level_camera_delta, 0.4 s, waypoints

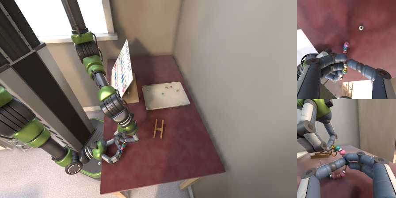R -115 683 234, 99 -13 -9, -9 2 -100, 3, tips 0 -11 129, 12 7 128, -12 11 130. L -96 663 279, -15 98 -11, 95 11 -30, 2, tips 0 10 129, 12 -7 130, -12 -11 131. Base. Camera 732, 2 77 64, 100 -2 0

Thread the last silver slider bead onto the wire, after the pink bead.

R500500500500500500497t500502500i500501502m500494496 L500500500500500500499t500498499i500500500m500504498 B500500500
